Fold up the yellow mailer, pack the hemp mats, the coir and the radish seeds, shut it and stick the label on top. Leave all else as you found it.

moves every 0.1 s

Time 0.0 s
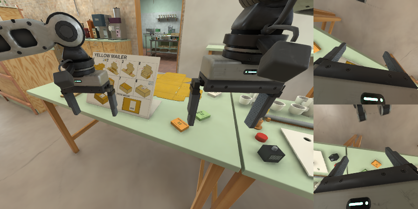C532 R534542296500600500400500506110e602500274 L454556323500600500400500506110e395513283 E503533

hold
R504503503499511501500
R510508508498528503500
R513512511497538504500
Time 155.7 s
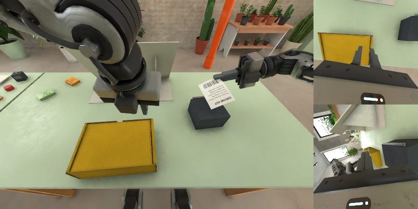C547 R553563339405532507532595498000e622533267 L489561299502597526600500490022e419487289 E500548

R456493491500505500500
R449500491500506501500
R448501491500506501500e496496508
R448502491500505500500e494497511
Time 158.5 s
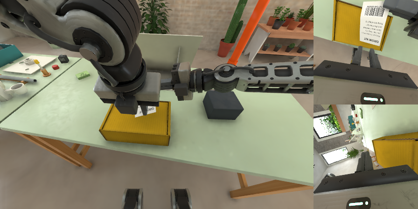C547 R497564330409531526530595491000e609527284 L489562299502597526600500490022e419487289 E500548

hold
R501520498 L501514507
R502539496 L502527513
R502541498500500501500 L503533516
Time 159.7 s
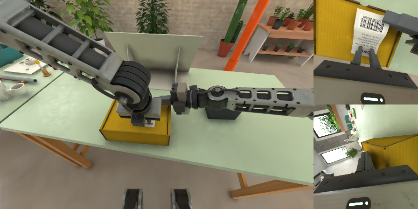C547 R498581328408531526530595492000e609543282 L491586308503596527600500490022e426499299 E500548

hold
R500499503500501500515
hold
R500501500
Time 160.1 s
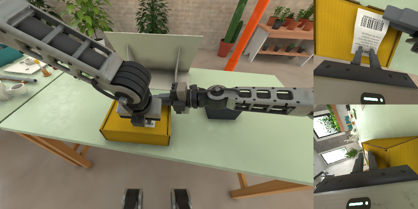C547 R498581329409531526530595492015e609542283 L491586308503596527599500490022e426499299 E500548

hold
R501501510500497500500
R503503528500493500500
R503513532500490500492
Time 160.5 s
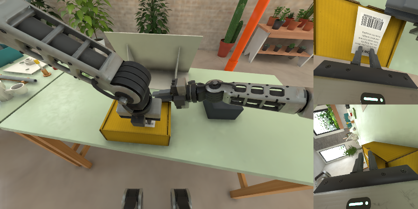C547 R499582336407531520531595494015e607545284 L491586308503596527599500490022e426499299 E500548

R501527515499488500500
R500528502500491501500 L500505506
L501505517
R500504500 L501506527
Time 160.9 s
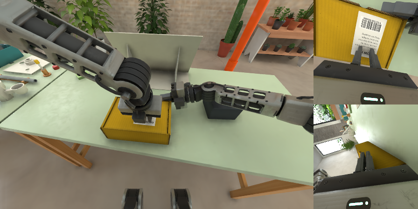C547 R499590339405530510530595498004e602554286 L491586312503597526599500489022e426500299 E500548

R499501499 L501506531
L502506531
R500501501500500500500 L500501500500500500500
hold
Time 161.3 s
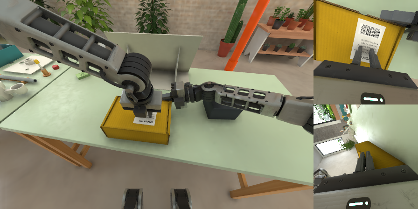C547 R499591339405530510530595498004e602554285 L491586315502597525599500489022e425501299 E500548

hold
hold
hold
L499498500488502502500
L498496499475504503500
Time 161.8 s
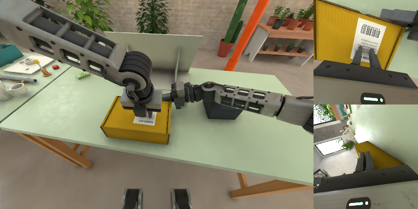C547 R499591339405530510530595498004e602554285 L491586315501598518599501488022e425502300 E500548

L497497491470503503500
L497500483471501503500
L499504489482500502500
L500507500
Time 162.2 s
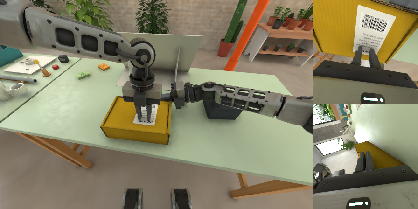C547 R499591339405530510530595498004e602554285 L490586310497598480599500486022e426509302 E500548

L501505508
L502504513
L502505517
L502505517501500500500
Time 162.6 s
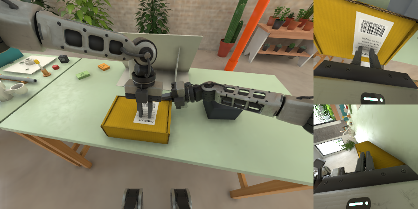C547 R499591339405530511530595498004e602554286 L491586314497598478599500486022e428511304 E500548

L501505518
L502505518
L502505518
L502505518
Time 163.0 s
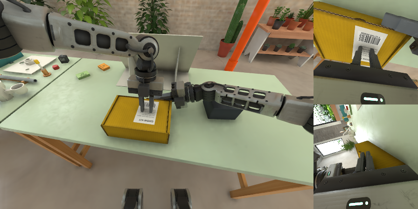C547 R499591339405530511530595498004e602554286 L492586321497598478599500485022e431513305 E500548

L501505518
L501505518
L501505518
L501505517
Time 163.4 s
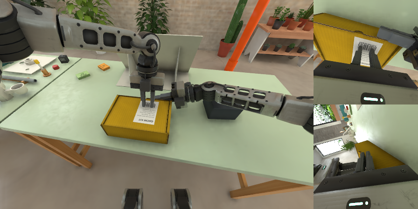C547 R499590339405530511530595498004e602554285 L493587327497598478599500485022e434514305 E500548

L501505511
hold
hold
hold
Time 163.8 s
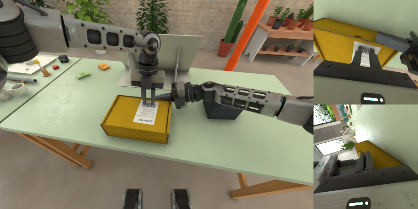C547 R499591339405530511530595498004e602554286 L493587329497598478599500485022e435515306 E500548

L499491501
R499498500500499500506 L498478500501500500511
R503485509500500500500 L495471495
R506472518500500500514 L490471492501500500518
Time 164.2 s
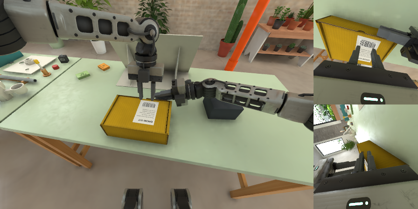C547 R500586341405530511530595498023e602553286 L491578328497598479599500485045e433511304 E500548

R510464518 L486473492
R514462512500500500523 L485474491500500500512
R522465508500502500500 L486474491
R529469505499502500523 L485474491500500500513
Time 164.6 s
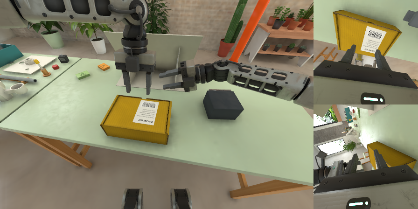C547 R508571346406530512530595497062e605544286 L485566324497598480599500485070e425504301 E500548

R532470505499502499500 L485474491e486484489
R530472505500502499500 L486475491
R518483502 L492485494
R506495500
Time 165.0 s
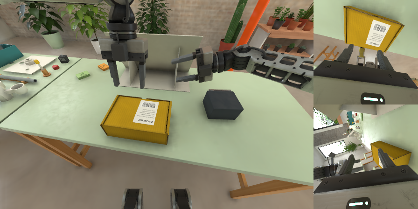C547 R518561348406531514531595496070e611538281 L480558321497598480599500485070e419499296 E500548

hold
R500500501
L499500500
hold
hold
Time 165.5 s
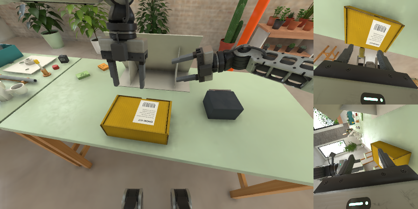C547 R518561348406531514531595496070e611538281 L480558321497598480599500485070e419499296 E500548

hold
hold
hold
hold
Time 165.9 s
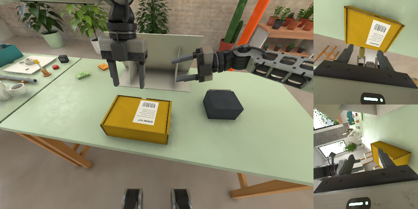C547 R518561348406531514531595496070e611538281 L480558321497598480599500485070e419499296 E500548

hold
hold
hold
hold
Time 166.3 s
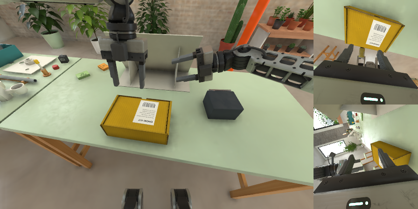C547 R518561348406531514531595496070e611538281 L480558321497598480599500485070e419499296 E500548

done
